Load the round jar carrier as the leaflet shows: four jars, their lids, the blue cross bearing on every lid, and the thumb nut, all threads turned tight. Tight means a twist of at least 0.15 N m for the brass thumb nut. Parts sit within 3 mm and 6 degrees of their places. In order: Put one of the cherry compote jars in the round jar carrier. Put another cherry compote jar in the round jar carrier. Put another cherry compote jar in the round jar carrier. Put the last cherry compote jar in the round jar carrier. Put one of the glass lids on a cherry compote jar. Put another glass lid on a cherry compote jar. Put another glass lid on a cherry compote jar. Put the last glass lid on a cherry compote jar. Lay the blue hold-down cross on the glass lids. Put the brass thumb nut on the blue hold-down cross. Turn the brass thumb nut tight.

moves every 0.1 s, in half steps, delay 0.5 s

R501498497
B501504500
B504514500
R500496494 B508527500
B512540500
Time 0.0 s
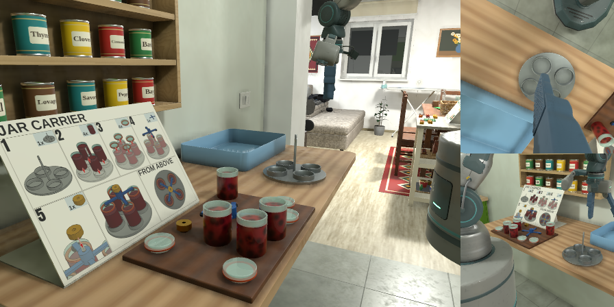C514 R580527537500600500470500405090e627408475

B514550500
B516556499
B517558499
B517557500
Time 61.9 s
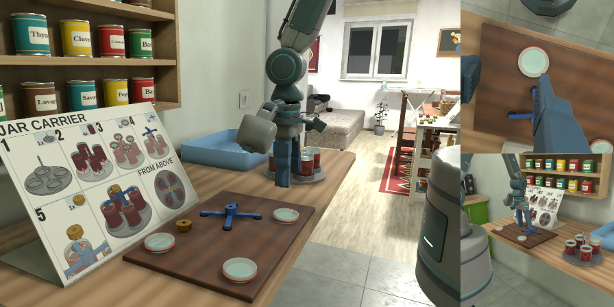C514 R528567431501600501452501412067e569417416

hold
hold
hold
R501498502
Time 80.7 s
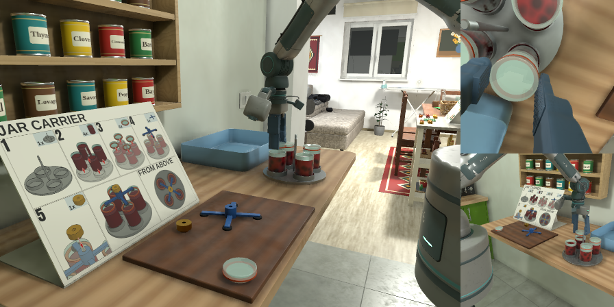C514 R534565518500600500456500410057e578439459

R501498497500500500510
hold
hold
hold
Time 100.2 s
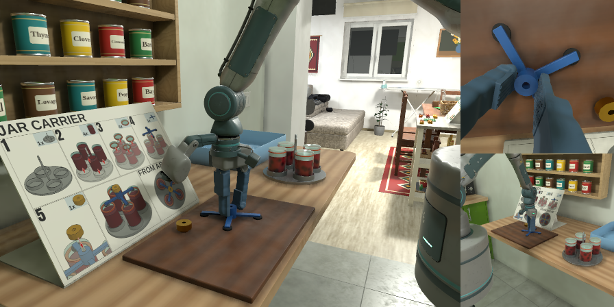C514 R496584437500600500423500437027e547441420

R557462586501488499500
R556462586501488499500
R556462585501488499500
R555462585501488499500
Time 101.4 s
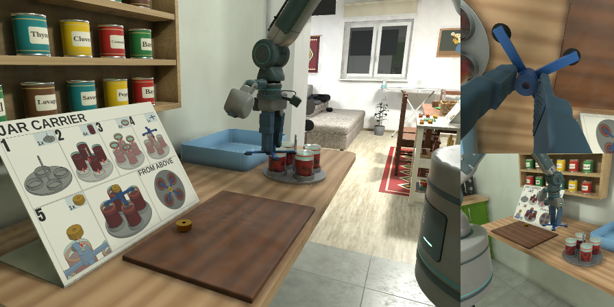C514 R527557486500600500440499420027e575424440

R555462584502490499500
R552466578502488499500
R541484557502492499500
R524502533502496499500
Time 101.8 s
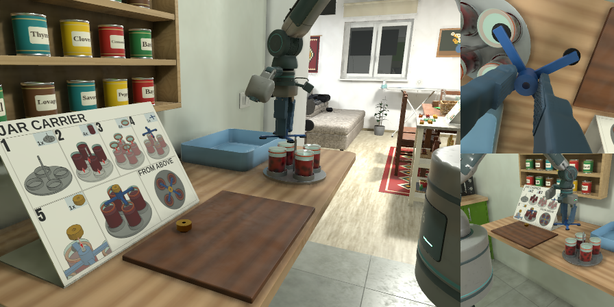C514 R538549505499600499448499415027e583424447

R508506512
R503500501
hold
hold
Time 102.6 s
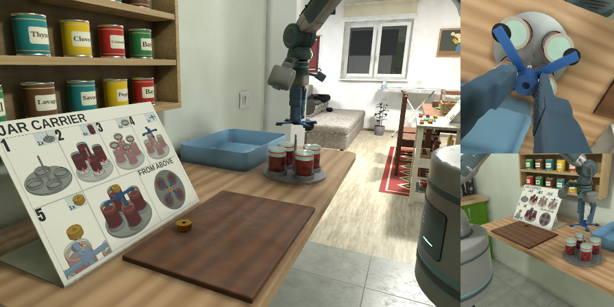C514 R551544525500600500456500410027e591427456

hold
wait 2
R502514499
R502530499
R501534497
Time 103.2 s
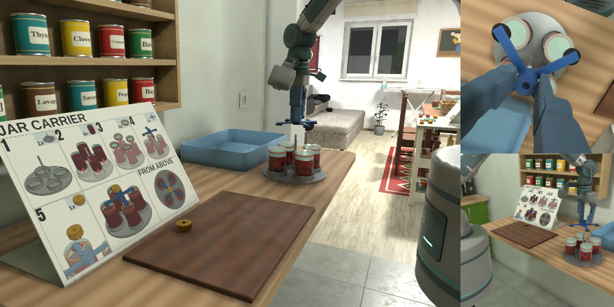C514 R551544525500600500456500410027e591427456

R501526497
R501518497
R501514497
R501516497
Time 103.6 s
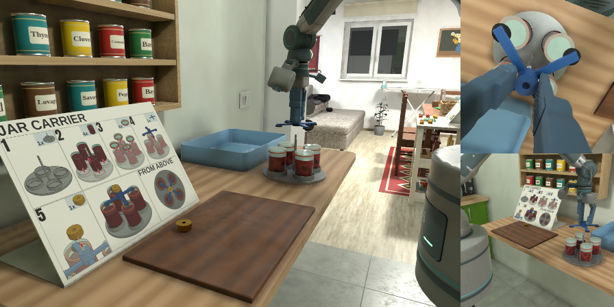C514 R551546526500600500456500410027e591427457

R503524496
R503530496
R501534497
R501528497
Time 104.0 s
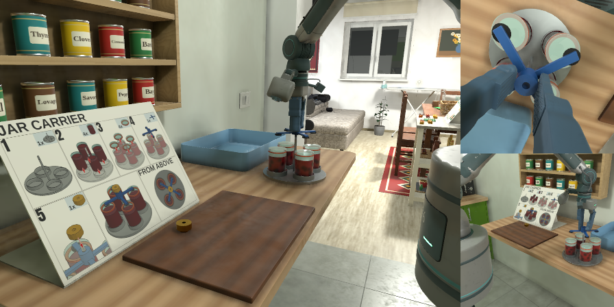C514 R551553526500600500456500410027e589431459

R501520497
R503508496
hold
hold
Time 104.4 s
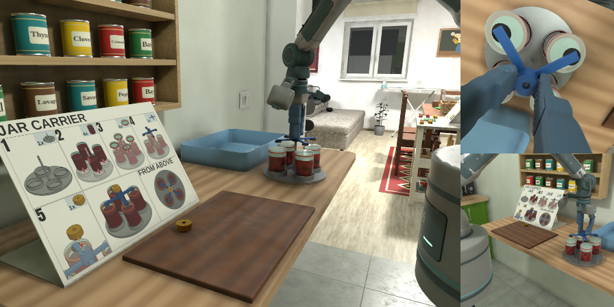C514 R551559526500600500456500410027e588433461

hold
R501498497500498500510
hold
hold
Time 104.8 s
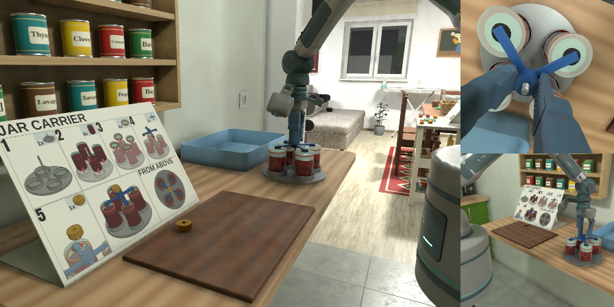C514 R551563526500600500456500410027e587436463

hold
hold
hold
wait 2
R500492496
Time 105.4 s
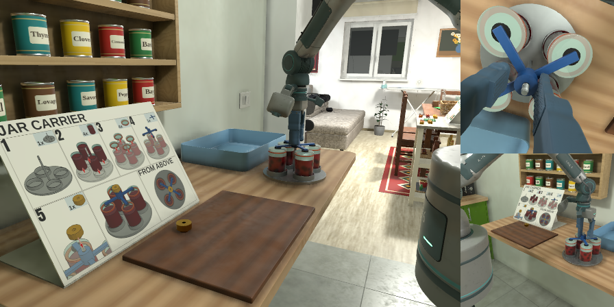C514 R551563526500600500456500410037e587436463

R499484494
R499462494
R497442488
R482432467500494500500
R462434440500488500500
R446462421500484500500
R440496411500482500503
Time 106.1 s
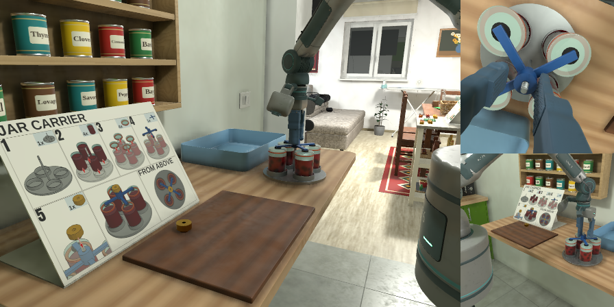C514 R551562525500600500456500410037e587435462

R438518408500482500500
R440522407500482500500
R441520405498482501500
R439520407498482501500
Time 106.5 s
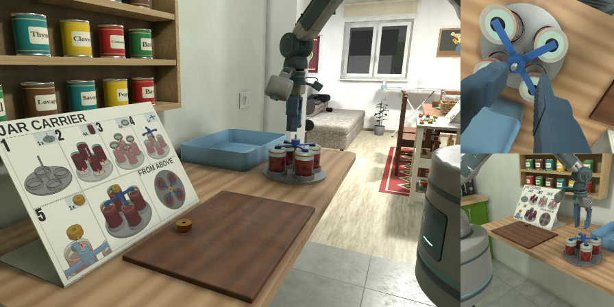C514 R547549519500600500460500408037e588427454

R439520408500482502500
R440522406500482502500
R440520407498480500500
R439522407498480500503
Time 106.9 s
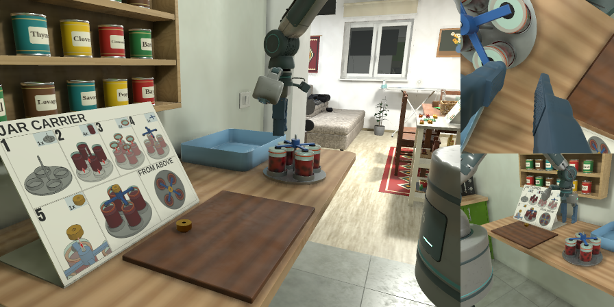C514 R533551500500600501473501404040e581424445

R437522410498482502500
R439522407500482502500
R440520407500482500500
R439522407498482500500
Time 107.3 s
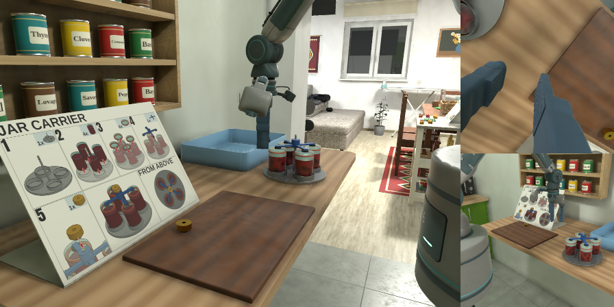C514 R519556480500600501486501401040e572424437

R438522409498482502500
R439522409500482502500
R438520408500482502500
R439522408498480502503
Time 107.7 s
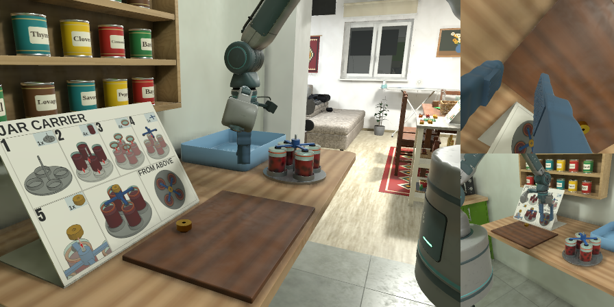C514 R506561460500600501501501400043e563427428

R439522410498482502500
R443522414500482502500
R460528438500488502500
R479532465499494502500
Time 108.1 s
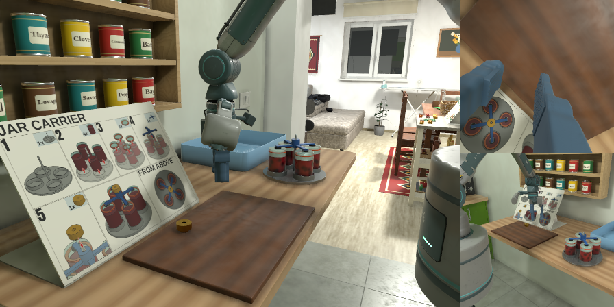C514 R492567440500600501514501401043e553433418

R493520487497496501500
R499504497
hold
hold
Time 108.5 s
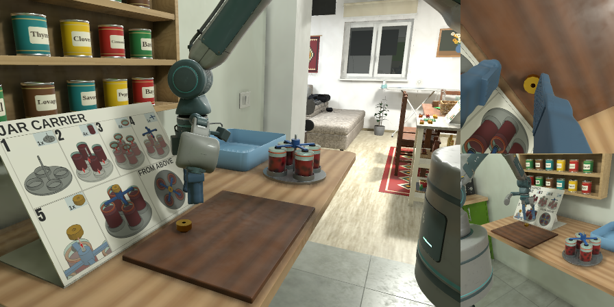C514 R478572421500600501528501404046e545440408

hold
hold
R503498503
hold
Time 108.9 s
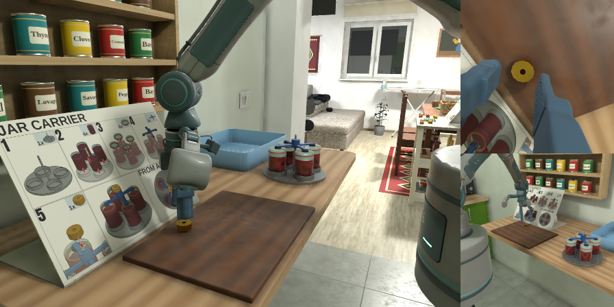C514 R475577416500600500532500405046e542444406

R503498503
hold
hold
hold
R502516501
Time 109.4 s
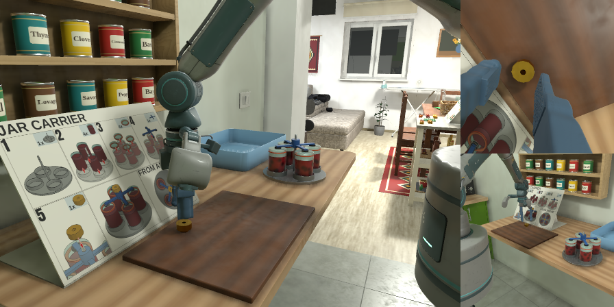C514 R475577416500600500532500405046e542444406

R502534501500502500500
R502544501
R502538501
R501522503
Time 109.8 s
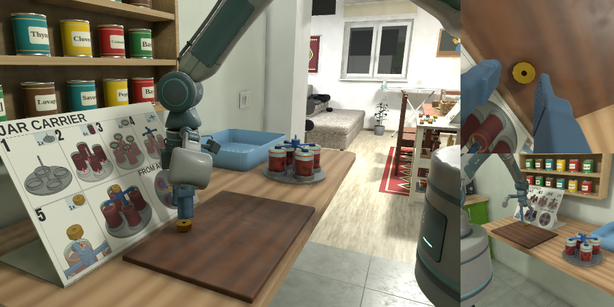C514 R475577417500600500532500405046e542445406

R501504504
R501498504
hold
hold
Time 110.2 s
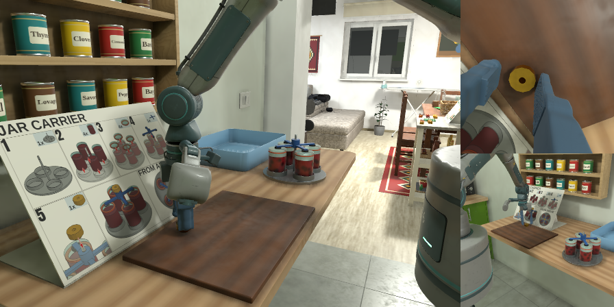C514 R475585417500600500531500405046e539449407

R504496501500500500473
hold
hold
hold
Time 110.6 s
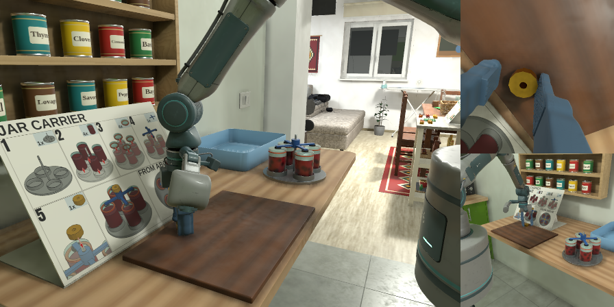C514 R475587417500600500531500405046e538451407

hold
hold
R505474504500498500500
R512452514500496500500
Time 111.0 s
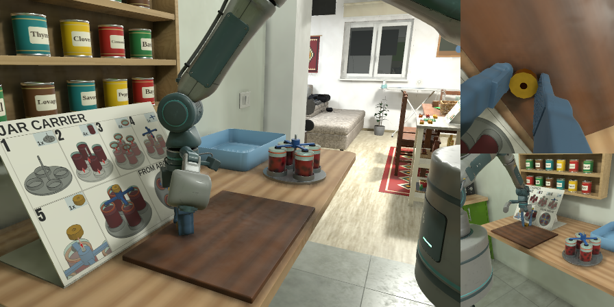C514 R475587417500600500531500405031e538451407

R531442540500488500500
R550450564500480500500
R560458580500476500500
R562464583500474500500
R562468583501474498500
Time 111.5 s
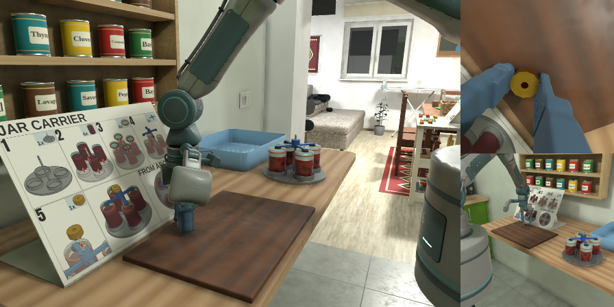C514 R475583418500600500532500405031e539450407

R562468582501474498500
R565468582501472498500
R564468583501474498500
R563468582503474500500
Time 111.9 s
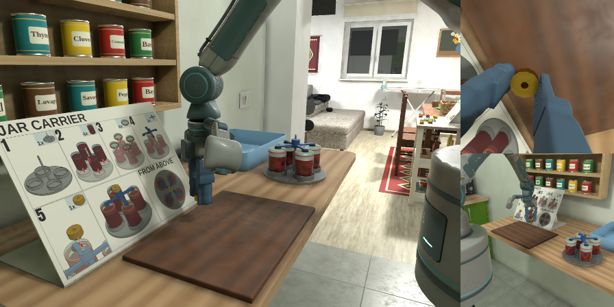C514 R486574432499600500546500411031e547440414

R562468581501474498500
R562466580501474499500
R562468582501474499500
R562468581502474499500
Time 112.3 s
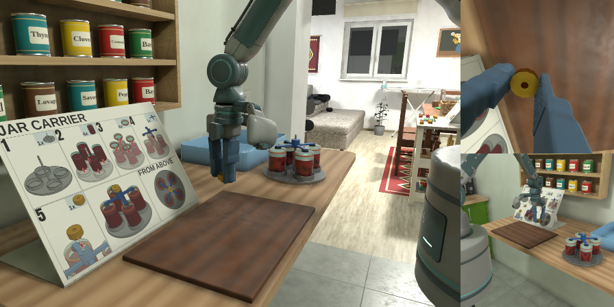C514 R499567450499600499563500422031e556432423

R561468582500474500500
R562468581500474500500
R562468579502474499500
R563468579502472499500
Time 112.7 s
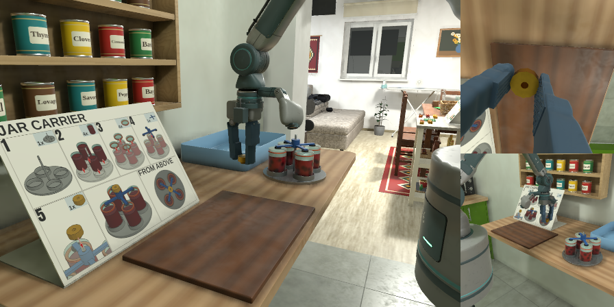C514 R512561468500600500577500436031e566427432

R560466580502472499500
R561468580502474499500
R562468580502474499500
R563468579502474499500
